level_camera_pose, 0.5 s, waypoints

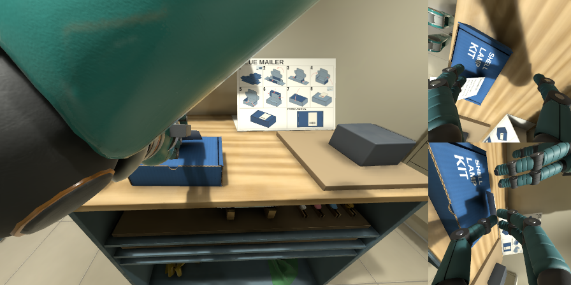R -73 126 262, 3 42 91, 2 -91 42, 0, tips 0 -11 144, 12 2 145, -12 4 145. L -166 134 366, 5 100 -3, -41 5 91, 120, tips 0 69 145, 12 -68 147, -12 -68 147. Base. Head 0 31. Camera 276, 0 52 85, 100 0 0
R482532315503542591502409542000t500500500i500500500m500500500 L458533342505600497459505591120t500500500i500500500m500500500 B500500500 E500500

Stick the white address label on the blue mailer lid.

R482532319503538593502407538000t500505498i500497499m500496499 L454533342508599490437513576120i500499500m500499500 E501500
